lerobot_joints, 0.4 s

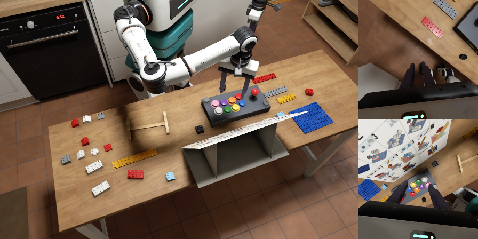R joints 91 38 -78 94 -89 102 136, 486 -179 227, 1 1 -100, -98 -19 -1, 70. L joints 95 61 -97 122 -89 87 -111, 379 250 153, 0 0 -100, 14 -99 0, 24. Torso joints 390. Base. Camera 688 -852 1046, -31 46 -83, 83 55 -1
{"right_j1.pos": 91.0, "right_j2.pos": 37.6, "right_j3.pos": -78.4, "right_j4.pos": 94.3, "right_j5.pos": -88.6, "right_j6.pos": 101.6, "right_j7.pos": 135.7, "right_grip.pos": 55, "left_j1.pos": 95.3, "left_j2.pos": 61.0, "left_j3.pos": -96.7, "left_j4.pos": 122.2, "left_j5.pos": -88.8, "left_j6.pos": 86.9, "left_j7.pos": -110.7, "left_grip.pos": 19, "t1.pos": 390.1, "forward.pos": 0.0, "left.pos": 0.0, "turn_left.pos": 0.0}

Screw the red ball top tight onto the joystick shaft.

{"right_j1.pos": 91.8, "right_j2.pos": 40.6, "right_j3.pos": -78.3, "right_j4.pos": 95.8, "right_j5.pos": -87.4, "right_j6.pos": 102.6, "right_j7.pos": 131.6, "right_grip.pos": 55, "left_j1.pos": 95.3, "left_j2.pos": 61.0, "left_j3.pos": -96.8, "left_j4.pos": 122.2, "left_j5.pos": -89.0, "left_j6.pos": 86.9, "left_j7.pos": -110.6, "left_grip.pos": 19, "t1.pos": 390.3, "forward.pos": 0.0, "left.pos": -0.1, "turn_left.pos": 0.0}
